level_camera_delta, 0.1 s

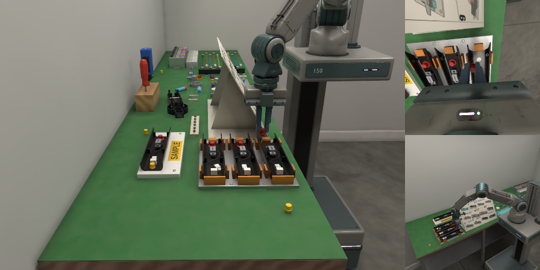R 169 371 889, -1 100 -1, 100 1 -1, 12. Base. Camera 446, -1 40 91, 100 1 0

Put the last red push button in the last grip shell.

R519513500500500500488 B500500500
